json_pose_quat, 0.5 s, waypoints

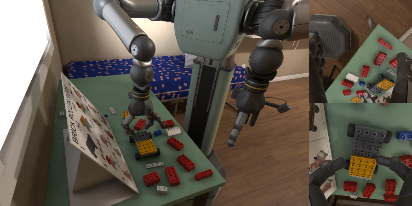R 509 -17 77, 3 0 -100, -95 30 -3, 50, tips 0 -34 133, 23 99 132, 0 33 135, -23 98 133. L 378 298 171, -1 0 -100, 100 -1 -1, 126, tips 0 76 145, 23 -74 147, 0 -74 147, -23 -74 147. Base. Camera 927 355 530, -70 -51 -50, -62 79 5
{"right": {"position": [0.509, -0.017, 0.077], "rotation": [0.009, -0.593, 0.805, -0.009], "gripper": 0.050, "thumb": [0.000, -0.034, 0.133], "index": [0.023, 0.099, 0.132], "middle": [0.000, 0.033, 0.135], "ring": [-0.023, 0.098, 0.133]}, "left": {"position": [0.378, 0.298, 0.171], "rotation": [0.000, -0.709, -0.705, 0.004], "gripper": 0.126, "thumb": [0.000, 0.076, 0.145], "index": [0.023, -0.074, 0.147], "middle": [0.000, -0.074, 0.147], "ring": [-0.023, -0.074, 0.147]}, "base": [0.000, 0.000, 0.000]}

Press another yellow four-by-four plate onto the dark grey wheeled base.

{"right": {"position": [0.438, -0.125, 0.077], "rotation": [-0.002, -0.807, 0.590, -0.003], "gripper": 0.055, "thumb": [0.000, -0.037, 0.133], "index": [0.023, 0.102, 0.129], "middle": [0.000, 0.036, 0.135], "ring": [-0.023, 0.102, 0.129]}}
